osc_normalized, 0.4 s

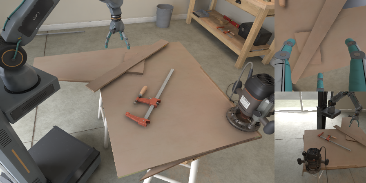R 601 -213 953, -1 -8 -100, 18 98 -8, 142, tips 0 -82 147, 71 40 147, -71 41 147. Camera -314 -840 1553, 65 34 -67, 49 -87 3

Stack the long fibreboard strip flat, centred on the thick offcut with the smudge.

done
